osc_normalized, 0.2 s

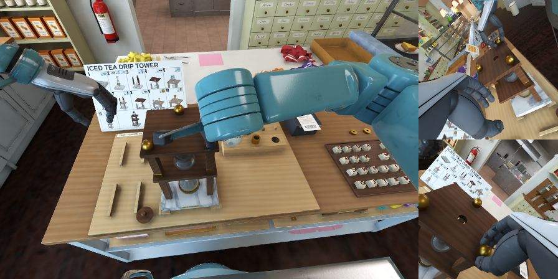R 388 -34 1107, 4 0 -100, 100 -5 4, 20, tips 15 28 124, 24 62 125, 7 64 126. L 466 232 1122, 0 0 -100, -26 97 0, 36, tips 16 -21 124, 24 -72 125, 6 -72 125. Base. Camera 119 -6 1438, 63 -6 -78, -10 -100 0

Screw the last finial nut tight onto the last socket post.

[-0.003, -0.001, 0.001, -0.005, 0.012, 0.428, 0.54, -0.001, -0.020, 0.003, 0.002, 0.014, 0.002, -0.001, 0.017, 0.004, 0.000, 0.000, 0.000, 0.000, 0.000, 0.000, 0.26, 0.000, 0.000, 0.000, 0.000, 0.000, 0.000, 0.000, 0.000, 0.000, 0.000, 0.000, 0.000]
